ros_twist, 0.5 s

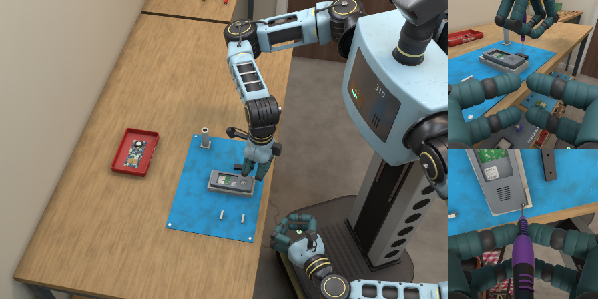R 381 -16 76, -3 1 -100, -68 -73 1, 3, tips 18 -10 107, 19 9 107, -19 5 109, -19 -4 109. L 375 142 76, 11 -99 -12, -99 -11 0, 3, tips 19 10 109, 19 -10 109, -19 -10 109, -19 10 109. Base. Camera 707 680 1135, -19 -59 -79, -95 31 0

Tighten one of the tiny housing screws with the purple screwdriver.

right_twist: {linear: {x: 0.007, y: 0.005, z: 0.000}, angular: {x: 0.01, y: -0.01, z: -0.49}}
right_gripper: {position: 0.000}
right_thumb: {thumb_x: 0.000, thumb_y: 0.000, thumb_z: 0.000}
right_index: {index_x: 0.000, index_y: 0.000, index_z: 0.000}
right_middle: {middle_x: 0.000, middle_y: 0.000, middle_z: 0.000}
right_ring: {ring_x: 0.000, ring_y: 0.000, ring_z: 0.000}
left_twist: {linear: {x: 0.000, y: 0.000, z: 0.000}, angular: {x: 0.00, y: 0.00, z: 0.00}}
left_gripper: {position: 0.003}
left_thumb: {thumb_x: 0.000, thumb_y: 0.000, thumb_z: 0.000}
left_index: {index_x: 0.000, index_y: 0.000, index_z: 0.000}
left_middle: {middle_x: 0.000, middle_y: 0.000, middle_z: 0.000}
left_ring: {ring_x: 0.000, ring_y: 0.000, ring_z: 0.000}
cmd_vel: {linear: {x: 0.000, y: 0.000}, angular: {z: 0.000}}
